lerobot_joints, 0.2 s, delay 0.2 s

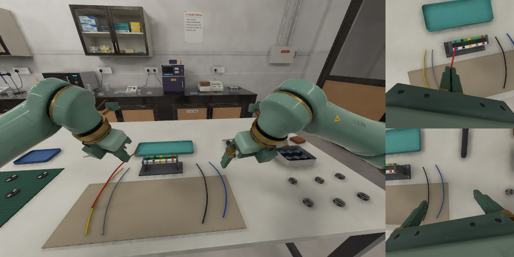R joints 107 59 -62 131 -143 129 23, 504 -248 130, 40 0 -92, -2 -100 0, 110. L joints 105 29 -62 101 -145 120 -10, 612 95 130, 33 -21 -92, -57 -82 -2, 2. Torso joints 133. Base. Camera 256 -24 391, 86 -24 -46, -27 -96 0
{"right_j1.pos": 107.3, "right_j2.pos": 59.4, "right_j3.pos": -61.8, "right_j4.pos": 131.3, "right_j5.pos": -142.8, "right_j6.pos": 128.9, "right_j7.pos": 22.6, "right_grip.pos": 100, "left_j1.pos": 104.6, "left_j2.pos": 29.4, "left_j3.pos": -61.8, "left_j4.pos": 100.5, "left_j5.pos": -144.8, "left_j6.pos": 119.7, "left_j7.pos": -9.6, "left_grip.pos": 2, "t1.pos": 133.2, "forward.pos": 0.0, "left.pos": 0.0, "turn_left.pos": 0.0}

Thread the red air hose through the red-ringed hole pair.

{"right_j1.pos": 107.5, "right_j2.pos": 59.3, "right_j3.pos": -61.8, "right_j4.pos": 131.2, "right_j5.pos": -142.7, "right_j6.pos": 129.0, "right_j7.pos": 22.5, "right_grip.pos": 100, "left_j1.pos": 107.4, "left_j2.pos": 21.8, "left_j3.pos": -70.0, "left_j4.pos": 107.4, "left_j5.pos": -145.7, "left_j6.pos": 115.8, "left_j7.pos": 13.2, "left_grip.pos": 0, "t1.pos": 132.1, "forward.pos": 0.1, "left.pos": 0.0, "turn_left.pos": 0.0}
